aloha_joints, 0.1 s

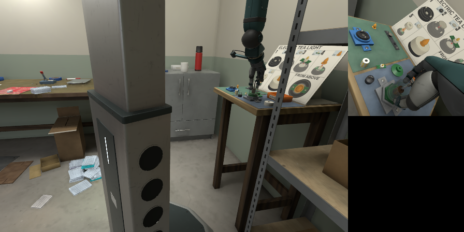R joints 2 82 96 -35 0, 565 2 870, 0 0 -100, 100 -3 0, 21, tips 15 21 124, 15 72 125, 6 43 74. Torso joints 936. Base. Camera -270 -431 1034, 58 73 -36, 79 -61 2
[0.026, 1.427, 1.679, -0.609, 0.001, 0.22, 0.015, 0.021, 0.124, 0.015, 0.072, 0.125, 0.006, 0.043, 0.074, 0.936, 0.000, 0.000, 0.000]

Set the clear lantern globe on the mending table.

[0.027, 1.424, 1.681, -0.609, 0.000, 0.06, 0.016, 0.032, 0.122, 0.016, 0.063, 0.124, 0.007, 0.043, 0.071, 0.936, 0.000, 0.000, 0.000]
